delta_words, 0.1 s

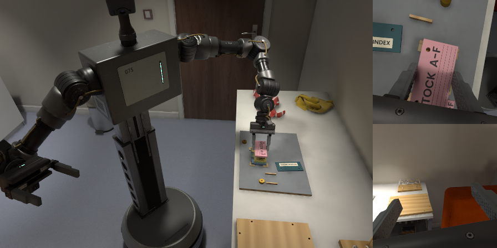R -349 474 413, 93 7 -36, -33 -27 -91, 110. L 300 850 920, -8 90 -43, -98 0 18, 54. Base. Camera 1778, -4 60 80, 100 7 0

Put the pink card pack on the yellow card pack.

R right 0 L down 6 away 1 tipaway 0 close 10
